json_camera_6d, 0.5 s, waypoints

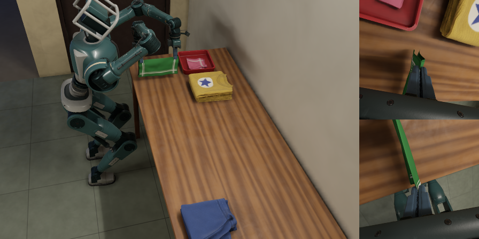R -231 -355 2067, 1 84 54, 23 53 -82, 2. L -27 -386 2113, 1 83 56, 25 54 -81, 2. Base. Camera 1384, 5 -70 -71
{"right": {"position": [-0.231, -0.355, 2.067], "rotation": [0.973, -0.133, 0.188, 0.230, 0.528, -0.818], "gripper": 0.002}, "left": {"position": [-0.027, -0.386, 2.113], "rotation": [0.969, -0.143, 0.202, 0.248, 0.537, -0.806], "gripper": 0.002}, "base": [0.000, 0.000, 0.000]}

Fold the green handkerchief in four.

{"right": {"position": [-0.252, -0.415, 2.126], "rotation": [0.969, -0.145, 0.202, 0.236, 0.794, -0.561], "gripper": 0.000}, "left": {"position": [-0.050, -0.449, 2.173], "rotation": [0.964, -0.151, 0.221, 0.251, 0.799, -0.547], "gripper": 0.000}, "base": [0.000, 0.000, 0.000]}
